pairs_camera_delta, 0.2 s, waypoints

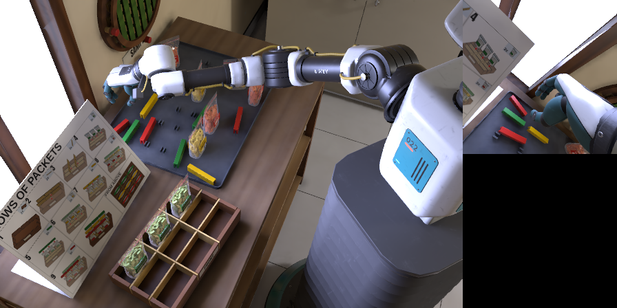R -314 -155 1412, -14 52 84, -95 -30 3, 32, tips 15 23 124, 24 70 125, 6 70 125, -10 40 67, -22 39 60. Base. Camera 2044, 0 -58 -82

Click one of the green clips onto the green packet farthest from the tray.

position x=-1 y=+10 z=+12 grip=+1 thumb thumb_x=+0 thumb_y=+0 thumb_z=+0 index index_x=+0 index_y=+1 index_z=+0 middle middle_x=+0 middle_y=+0 middle_z=+0 ring ring_x=+0 ring_y=+0 ring_z=+0 little little_x=+1 little_y=+0 little_z=-1 | base forward=+0 left=+0 turn_left=+0.0
